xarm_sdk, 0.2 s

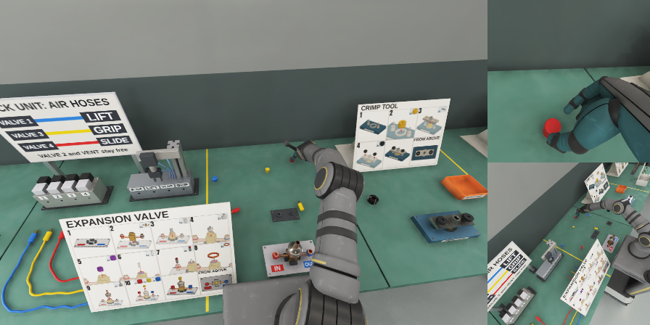R 700 -168 33, 30 27 -91, 66 -75 0, 20, tips 13 16 104, 13 62 105, 5 37 62. Base. Camera 20 149 739, 69 -7 -72, -11 -99 0
arm.set_servo_cartesian([700.3, -167.8, 33.2, -179.7, -24.0, 41.4])
arm.set_gripper_position(215)
arm.move_thumb(12.8, 16.3, 104.5)
arm.move_index(12.9, 61.8, 105.1)
arm.move_middle(5.2, 36.7, 62.3)
base.move(0.0, 0.0, 0.0)

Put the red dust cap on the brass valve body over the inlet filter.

arm.set_servo_cartesian([705.3, -161.1, 15.3, -179.8, -24.0, 41.4])
arm.move_thumb(12.7, 15.7, 104.5)
arm.move_index(12.8, 62.0, 105.1)
arm.move_middle(5.1, 36.7, 61.7)
base.move(0.1, -0.1, 0.0)
